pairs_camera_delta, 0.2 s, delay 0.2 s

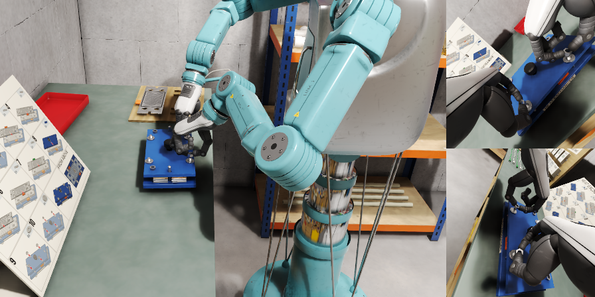R -97 -40 1225, -5 87 49, -39 43 -81, 1, tips 18 34 106, 19 56 107, 6 45 63. L -83 23 1115, -4 87 49, 100 8 -4, 2, tips 18 -34 106, 18 -58 108, 7 -45 63. Base. Camera 635, 5 -87 -49

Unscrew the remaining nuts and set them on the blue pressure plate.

R: position x=+0 y=-4 z=-2 rotation rx=+0.0 ry=+0.2 rz=+0.0 grip=-1 thumb thumb_x=+0 thumb_y=+6 thumb_z=-4 index index_x=+1 index_y=-6 index_z=-3 middle middle_x=+0 middle_y=+0 middle_z=+0 | L: position x=+0 y=-3 z=-2 rotation rx=-0.1 ry=+0.1 rz=+0.1 grip=-2 thumb thumb_x=+0 thumb_y=-6 thumb_z=-3 index index_x=+1 index_y=+7 index_z=-4 middle middle_x=+0 middle_y=+0 middle_z=+0 | base forward=+0 left=+0 turn_left=+0.0
